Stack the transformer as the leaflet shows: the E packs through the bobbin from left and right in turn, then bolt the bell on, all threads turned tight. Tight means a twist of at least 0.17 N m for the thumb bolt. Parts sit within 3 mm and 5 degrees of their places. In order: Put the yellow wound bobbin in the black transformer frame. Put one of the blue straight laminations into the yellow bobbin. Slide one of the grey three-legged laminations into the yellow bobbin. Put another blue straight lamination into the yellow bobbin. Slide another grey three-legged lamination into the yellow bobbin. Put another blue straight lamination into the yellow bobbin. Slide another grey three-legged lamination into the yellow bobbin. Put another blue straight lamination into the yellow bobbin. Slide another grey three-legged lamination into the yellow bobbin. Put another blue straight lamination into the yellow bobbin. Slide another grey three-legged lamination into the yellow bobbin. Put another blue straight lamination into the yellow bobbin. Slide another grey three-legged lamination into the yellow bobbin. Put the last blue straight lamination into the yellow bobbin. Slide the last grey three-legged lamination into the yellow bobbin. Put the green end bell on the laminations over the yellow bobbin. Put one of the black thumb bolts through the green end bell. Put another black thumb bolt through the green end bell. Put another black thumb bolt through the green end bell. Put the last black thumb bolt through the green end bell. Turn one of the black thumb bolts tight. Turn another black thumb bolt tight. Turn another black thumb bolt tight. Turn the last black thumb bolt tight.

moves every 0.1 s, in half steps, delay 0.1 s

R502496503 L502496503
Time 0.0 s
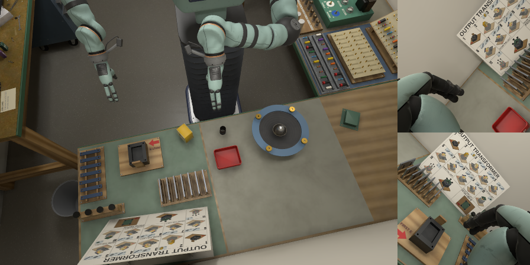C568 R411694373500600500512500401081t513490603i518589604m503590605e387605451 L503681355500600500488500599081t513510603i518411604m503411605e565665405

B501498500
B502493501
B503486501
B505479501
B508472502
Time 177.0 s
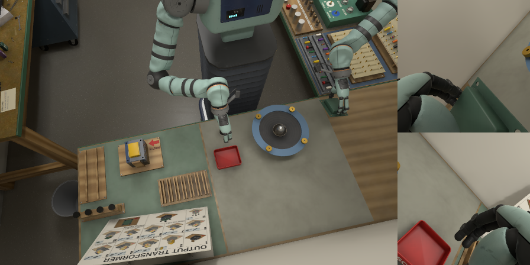C568 R514731340499600500519500402033t513517604i520562605m505562605e447712395 L625729367506597475484526595065t513499605i518422605m503422605e664651438

L397486487517482504500
L395488488522490498500
L395488488523498492500e430524393
L398488489521504489500t500479499e421512399
L404490490519510485500e417506411
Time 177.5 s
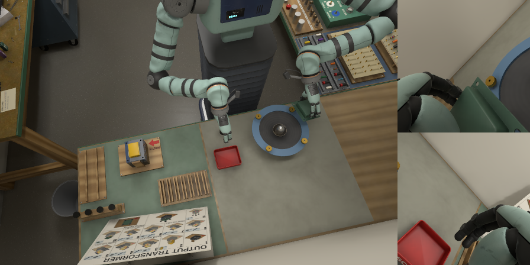C568 R514731340499600500519500402033t513517604i520562605m505562605e447712395 L594727364508599492468510594065t513499605i517422605m503422605e650660410

L420492494516514485500e428500432
L446492497511514488500e449496457
L471494499507512493500
hold
hold
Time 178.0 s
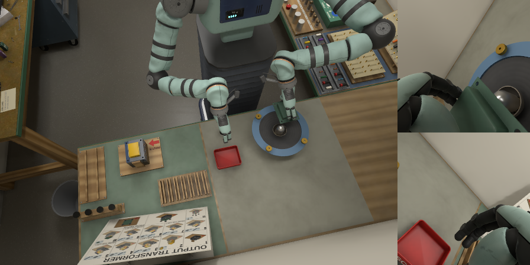C568 R514731340500600500519500402033t513517604i520562605m505562605e447711395 L575726362520598504480500598065t513499605i517422605m503422605e633661394

hold
Lt499479500m501507500
hold
hold
L500498504
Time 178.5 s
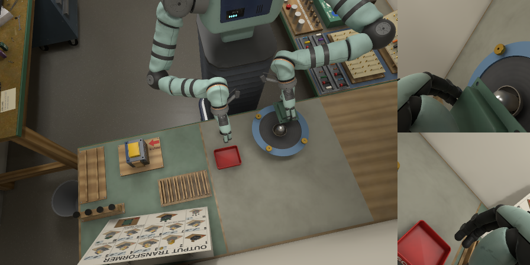C568 R514731340500600500519500402033t513517604i520562605m505562605e447711395 L576726362520598504480500598065t512499605i518422605m503422605e633661394

hold
hold
hold
B500498500
B500494500
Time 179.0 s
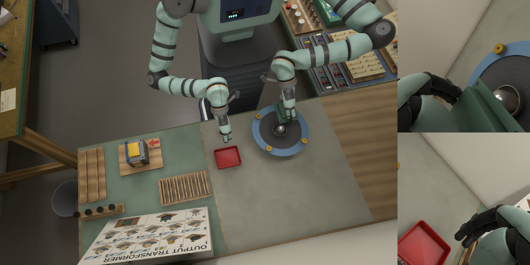C568 R514731340500600500519500402033t513517604i520562605m505562605e447711395 L576726362520598504480500598065t512499605i518422605m503422605e633661394

B500488500
B500481500
B500474500
Lt502479499 B500467500
L493496500 B500461501
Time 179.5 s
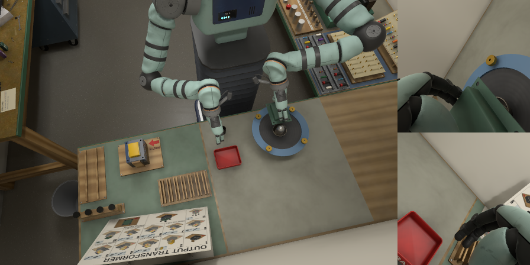C568 R504731338499600500519500402033t513517604i520562605m505562605e438711393 L566726360520598504480500598065t512499605i518422605m503422605e625661392

B500456501
B500451500
B500447500
B500443500
B500439500
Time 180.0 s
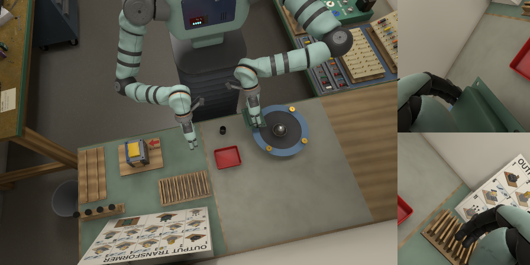C568 R478731333499600500519500402033t513517604i520562605m505562605e413711388 L540726355520598504480500598065t512499604i518422605m503422605e600661388

B500435501
B500433501
B500432500
B500430500
B500429501
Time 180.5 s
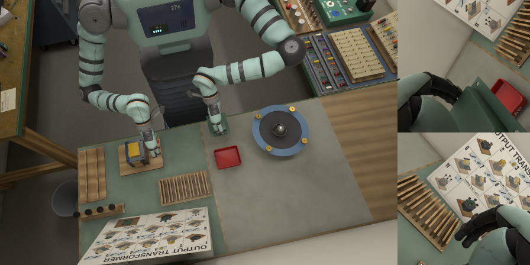C568 R445731326500600500519500402033t513517604i520562605m505562605e378711381 L507726349520598504480500598065t512499604i518422605m503422605e565661381

B500429501
B500430500
B500432500
B500434500
B500436500
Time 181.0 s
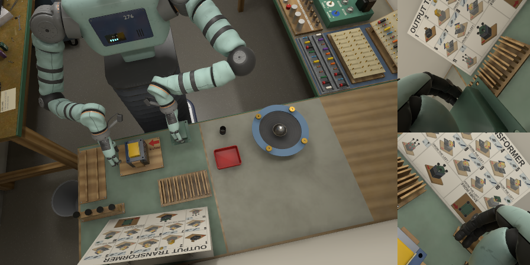C568 R403731318500600500519500402033t513517604i520562605m505562605e339711373 L464726340520598504480500598065t512499604i518422605m503422605e526661373

B500440501
B500443501
B500447500
B500452500
B500458500
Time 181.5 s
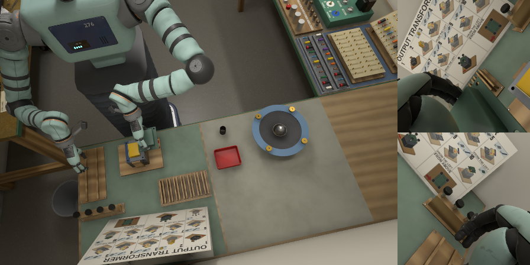C568 R371731311500600500519500402033t513517604i520562605m505562605e307711367 L433726334520598504480500598065t513499604i518422605m503422605e494661367

B500463500
B500469500
B500475501
B500481501
B500488500
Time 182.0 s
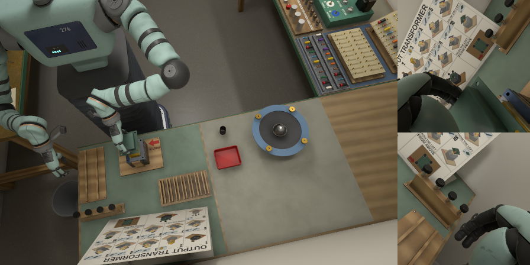C568 R355731308500600500520500402033t513517604i520562605m505562605e288711363 L416726331520598504480500598065t513499604i518422605m503422605e475661363

hold
hold
L507498503500500500500
L502496503
Lt502479500i500514501m499508500
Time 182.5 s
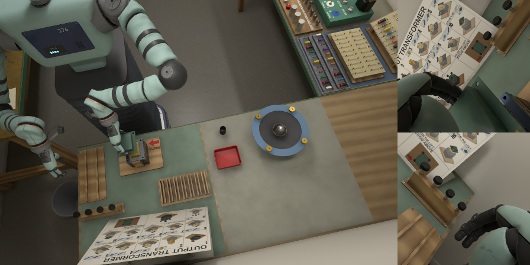C568 R353731308499600500520500402033t513517604i520562605m505562605e285711362 L415726330520598504479500598065t513499604i518422605m503422605e472661363

hold
hold
hold
hold
R513498494 L504504502
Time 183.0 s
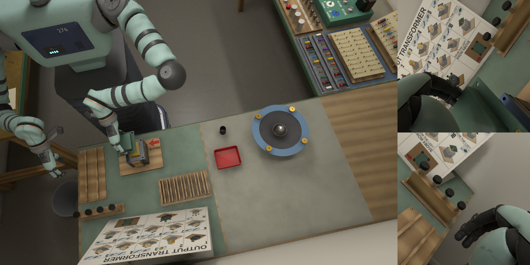C568 R352731308500600500520500402033t513517604i520562605m505562605e285711362 L414726330520598504480500598065t514500605i518422606m502422606e471661362

R527500483 L504512502
R550504466 L506522501500502500500t500478500i500513500m500507499
R566508451 L509530499
R576508444 L511530498
R579508442 L508528502
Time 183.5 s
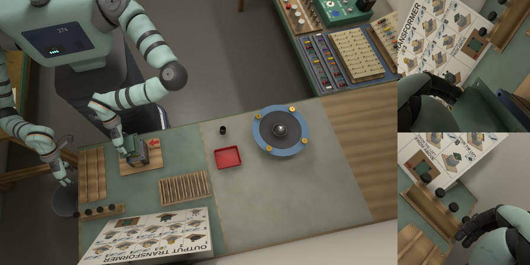C568 R364733298499600501519501402033t513516604i520562605m505562605e295710356 L415732330520598504480500598064t513499605i518422606m502422605e472664364

R579508442 L506522501
R578506443 L501516502
R578506443 L499510503t499479499i500514500
R576508444 L499506503
R568510450 L499504503
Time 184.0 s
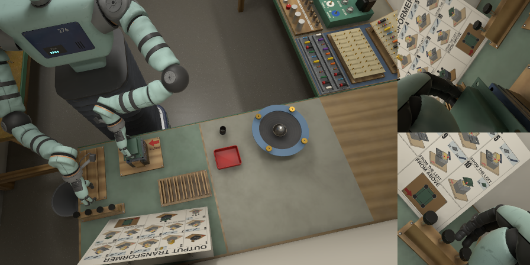C568 R386737281499600501519501402033t513516604i520562605m505562605e317702344 L417738330520598504480500598065t513499605i518422606m502422605e472669365

R557514459
R540518470
R528520480
R513522491
R502522499
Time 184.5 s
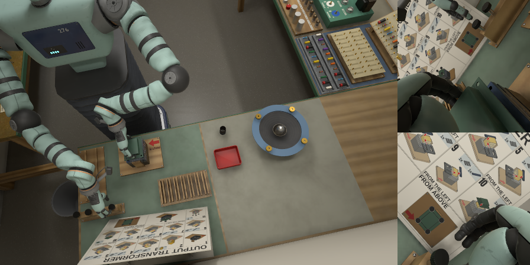C568 R399742272499600501519501402033t513516604i520562605m505562605e335691340 L417739330520598504480500598065t512500605i518423606m503422605e472669365

R498516501
R498508501
hold
R499498503
hold
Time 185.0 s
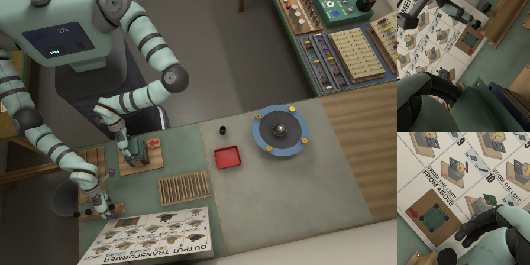C568 R399746271500600500519500402033t513516604i520562605m505562605e337691341 L417739330520598504480500598065t512500605i518423606m503422605e472669365

hold
hold
Lt502478500m501507500
R497496502
R495494503 L497496502
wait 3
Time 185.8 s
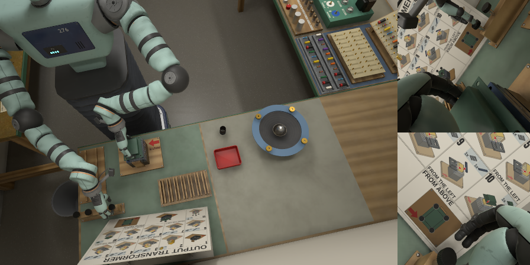C568 R399746272500600500519500402033t513516604i520562605m505562605e337691341 L417738330520598504480500598065t513499605i519422606m503422605e472669365

L498498501
L498502501
L497504502
L497504502497498499500
L498506501
L498506501
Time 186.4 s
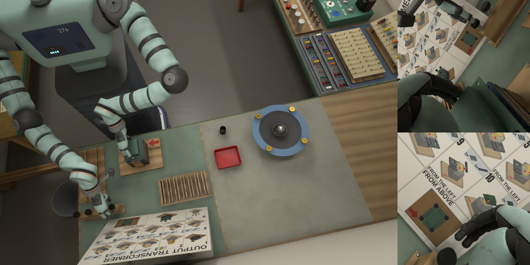C568 R399746272500600500519500402033t513516604i520562605m505562605e337691341 L416740330520598504480501598065t513499605i519422606m503422605e471671365

L499506503
L499508503
L498508501
L498508501
L497506502
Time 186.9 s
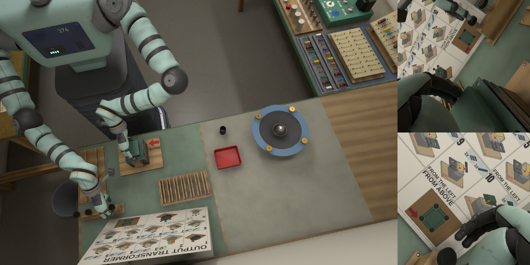C568 R399746272500600500519500402033t513516604i520562605m505562605e337691341 L417743330520598504479501598065t513499605i519422606m503422605e471673365

L497504502
L498502501
hold
hold
L498496504
Lt502484500i499510500m500506499
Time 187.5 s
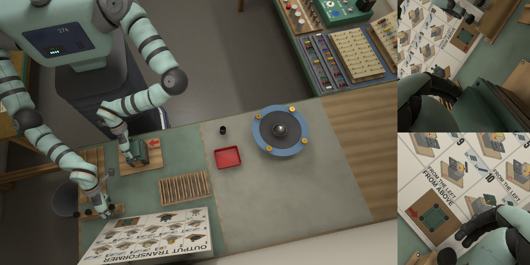C568 R399746272500600500519500402033t513516604i520562605m505562605e337691341 L417745330520598503479501598065t512499605i519422606m503422605e471674366

Lt501495500i500503500m500502500
Lt500501500i500499500m500499500
Lt500501500i500499500
Lt500501500i500498500m500498500
Lt500502500i500498500m500497500
Lt500503500i500496500m500496500
Lm500496500
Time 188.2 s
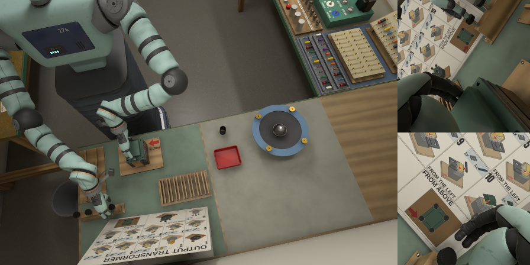C568 R399746272500600500519500402033t513516604i520562605m505562605e337691341 L416745330520598503479501598071t513503604i518419605m503419605e471674366

R498498501 L499492503
R499502503 L499482503t500501500i499499500
R498506504 L498476501
R498514504 L498472501506504498500
R498520504t500503500i500497500m500498500 L497474499511506495500e497470488
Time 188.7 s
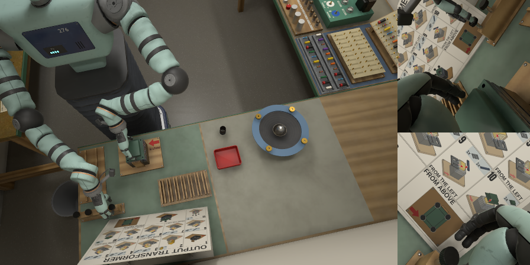C568 R399747272500600500519500402033t513516604i520562605m505562605e337691341 L417742330520598503480501598077t513505604i518416605m503416605e471672366

R498514504t500505500i500494500m500495500 L497482499519510493500
R498504504t500505500 L496490498527514490500
R497500502t500504500i500494500m500495500 L494492499530516488500
Rt500504500i500494500m500495500 L496490498530518491500
Rt500504500i500494500m500495500 L497490499530518495500
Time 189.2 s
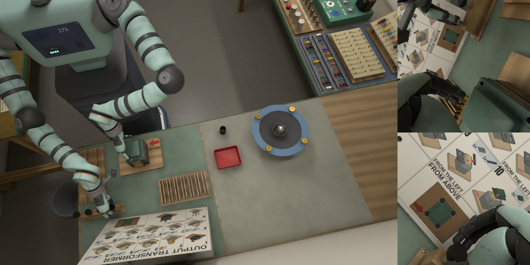C568 R399751272500600500519500402023t513521604i520556606m505557605e339691342 L417738330529593520490482598077t513506604i518416605m503415605e469665362

Rt500501500i500499500m500499500 L497492499531518497500
Rt501508498i499496499m500498499 L497492499529520498500
R498496504t501516495i499493497m500494497 L497492499529522501500
R498492504t502520493i498490496m499491496 L499492498528522503500
R498486504 L500492500528522506500
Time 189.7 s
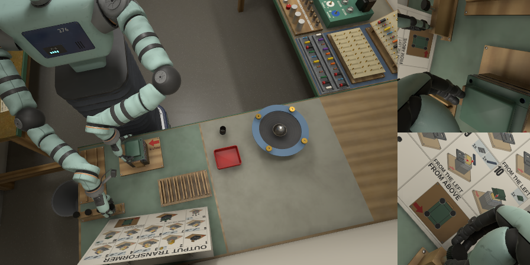C568 R399751272500600500519500402018t513523604i520553606m506555605e339691342 L416736330538584540507454589077t513506604i517416605m503415605e466662359

R498472504t502519494i498490497m499490497 L506494501525522510500i501500500
R498456504m500490496 L511496502524524511500
R498442504t501519494e481492486 L518496503523524514500i503501501
R499436506e483488485 L527498504524524515500
R505448518 L534500505521526518500i503505502
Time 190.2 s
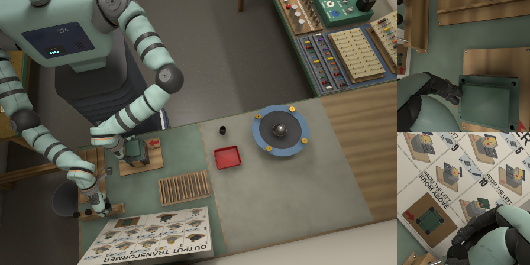C568 R399741272500600500519500402016t513524604i520552605m505555605e335691340 L419734329540576550533436570080t513506604i516411604m503415605e469663361

R511460536 L539502506517526520500i503508502
R521466563 L542502506516524521500i503510503
R528464584 L540502507511524521500i503512503
R531462594 L539500509508526523500i503514504
R530462595 L540498510506526525500i503515504
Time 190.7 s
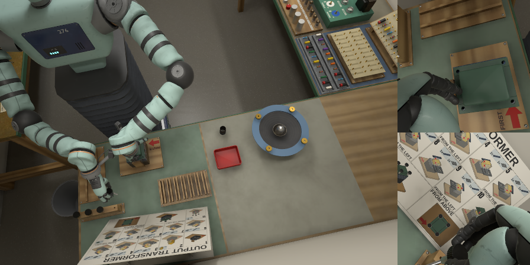C568 R404730287500600500519500402016t513524604i520552605m505555605e332695343 L429734327536578551561439551081t513505604i517408603m503415605e476667368

R531462597 L539496509502524525500i502512503
R530464595e524512523 L537494502497522525500i499498500
R530468592e519498507 L538496500494522528500i498494499
R530472592e519490500 L537498498489522528500
R531478594e522486500 L536496501485520524500
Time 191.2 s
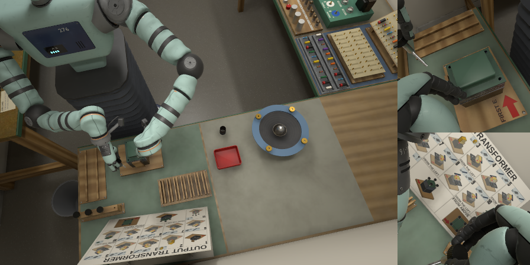C568 R413721313500600499519499402016t513524604i520552605m505555605e338701350 L440734328525587542584460535077t513506604i518417606m503415605e484671377

R531484597e527484502 L535494503482518523500
R530494595e527482502 L535494503479516523500
R528502589e528480499 L535494503475514521500
R521510570e522482498 L534494505471514518500
R514516548e514484496 L529496505470512517500
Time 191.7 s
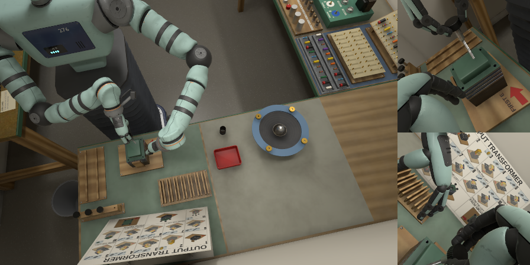C568 R421720337500600499520499402016t513524604i520552605m505555605e345697350 L450734327509598520596486526077t513506604i518416606m503415605e491675389

R504520526e504480488 L521496503473510513500
R499524510e497480481 L513498501478508510500
R497518502e498482482 L504498502487504506500
R496510500e500486488
hold
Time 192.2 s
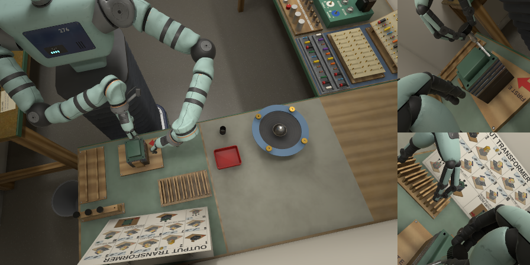C568 R423726342499600500519500402016t513524604i520552605m505555605e346692347 L455734327500600500598500520077t513506604i518416606m503415605e494678399

R498498501
hold
hold
hold
R498498501500498500500e501492494
R499502503503498501500e505486492
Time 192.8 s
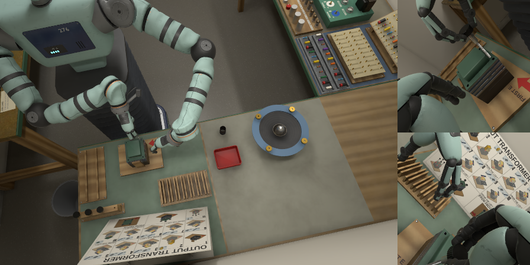C568 R423726342499600500520500402016t513524604i520552605m505555605e346691347 L455734327500600500598500520077t513506604i518416606m503415605e494678399

R499506503504500502500e506486494
R499506503e504490495
R498506501e502494496
R498508501e501494497
R498508501e502494499
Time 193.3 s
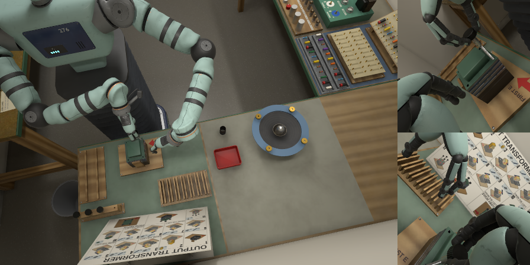C568 R423728342498600502520502402016t513524604i520552605m505555605e347689345 L455734327500600500598500520077t513506604i518416606m503415605e494678399

R497508502e502496499
R497508502e501498497
R497506502e503496498
R498506501e502496499
R498508501e502496499
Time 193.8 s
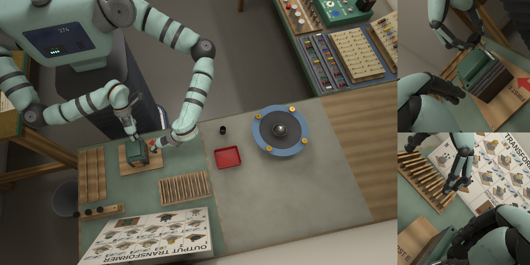C568 R423732342498600502520502402016t513524604i520552605m505555605e347688344 L454734327500600500598500520077t513506604i518416606m503415605e494678399

R497508502e502496499
R497508502e502496499
R497508502e502496499
R498508501e502498499
R498506501e503498501
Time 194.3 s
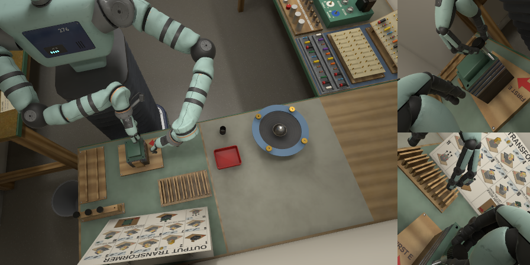C568 R423735342498600502520502402016t513524604i520552605m505555605e347687344 L455734327500600500598500520077t513506604i518416606m503415605e494678399

R497506502e502496499
R497508502e502496499
R498508501e503498501
R498506501e504494500
R497508502e505490497
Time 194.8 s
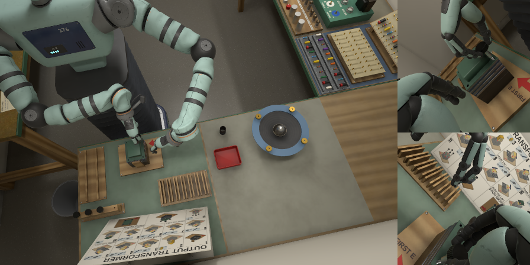C568 R424738341498600502520502402016t513524604i520552605m505555605e347686344 L455734327500600500598500520077t513506604i518416606m503415605e494678399

R497506502
hold
hold
hold
Li500499500
Rt500519493 Lt500501500i501498500m500499500
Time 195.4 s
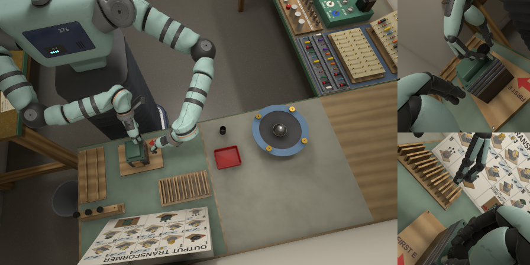C568 R423739341498600502520502402016t513524604i520551605m505555605e348685343 L455734327500600500598500520077t513506604i518416606m503415605e494678399

Lt500503499i502497499m501497500
Lt500504499i502497499m502496500
Lt500504499i502496499m502496500
hold
hold
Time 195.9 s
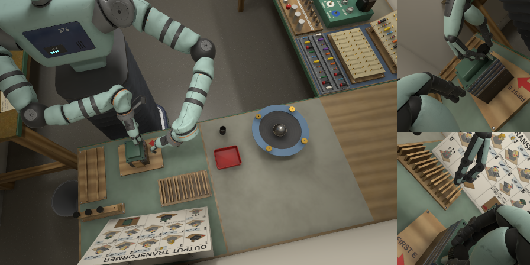C568 R424739341498600502520502402016t512525604i520551605m505555605e348685343 L455734327500600500598500520081t512509604i519414605m505412606e494678399

hold
hold
Rt501509498i499496499m500494498e505492497 Lt500495501i500505501m500505500
Rt501500500i500499500m500499500 Lt500489501i500511501m500511500
Rt500499500i500501500m500501500e506484494 Lt500488501i500513501m500511500
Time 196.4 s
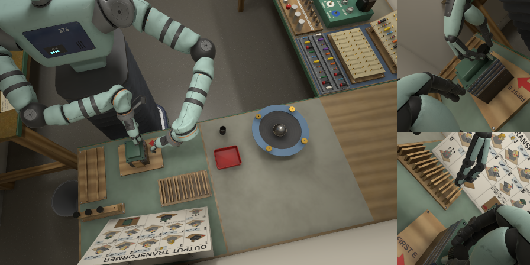C568 R423740342498600502520502402016t512525604i520551605m505555605e348684343 L455734327500600500598500520081t513510603i520412605m505412605e494678399

Rt500499500i500501500m500502500 Lt500487500i500511500m500511500
R497494502t500499500i500502500m500502500e505486497 Lt500488500i500510500m500512500
R497490502t500498500i500503500m500503500e503490498 Lt500488500i500510500m500512500
R498478501t500494500i500509500m500506500e498502501 Lt500488500i500510500m500512500
R497470499m500504500e496502498 Lt500497500i500500499m500501500
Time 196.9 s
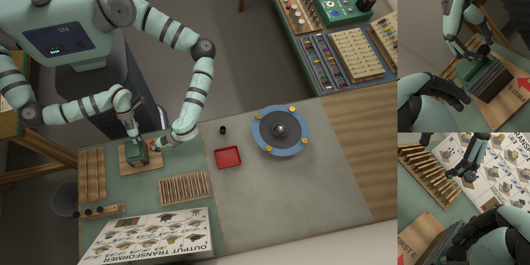C568 R424738342498600502520502402023t512522604i520555606m505559605e349681342 L455734327500600500598500520044t513489605i520432606m505432606e494678399

R490474492t501496500m500502500 Lt501491499i499503499m500504499
R483480477i500502500 Lt500498500i500504500m500504500
R471486454 Lt500497500m500505500
R457492433 Lt500498500i500501500m500501500
R448494419 Lt501489498i499505499m500505498
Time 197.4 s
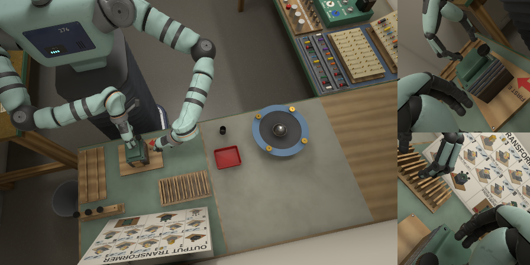C568 R419733334498600502520502402033t513517604i520562606m505562606e344680338 L455734327500600500598500520031t513482604i520438605m505439605e494678399

R445496414 Lt499500500i500501500m500501500
R445494414 Lt500503500
R448494415497500499500
R448496415 Lm500499500
R448498415e455482486
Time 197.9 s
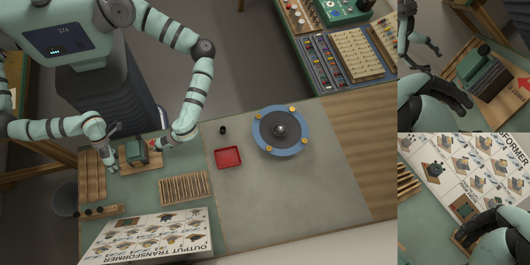C568 R405733309499600501520502402033t513517604i520562606m505562606e327677331 L454734327500600500598500520029t513482604i520440605m505440605e494678399

R451500412
R456504412499500498500
R460510414
R462514415
R469516422
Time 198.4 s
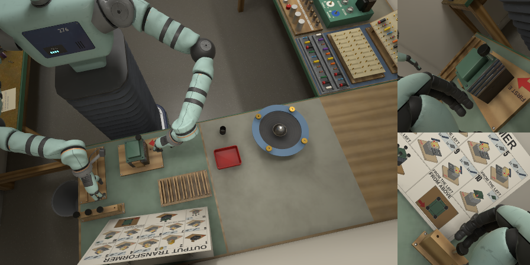C568 R393734287499600501520502402033t513517604i520562606m505562606e318674329 L454734327500600500598500520030t513482604i520440605m505439605e494678399

R475518435
R482522452497500499500
R487526468
R493528485
R496526498499500498500
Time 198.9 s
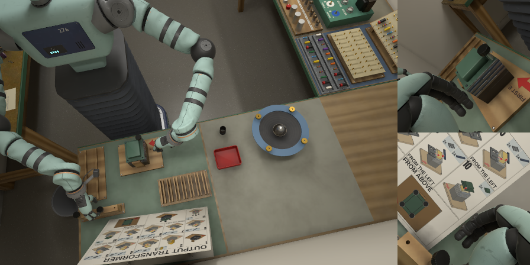C568 R387741270499600501520501402033t513517604i520562606m505562606e321676330 L455734327500600500598500520030t513482604i520440605m505439605e494678399

R497518502
R497508502
R498502501
hold
hold
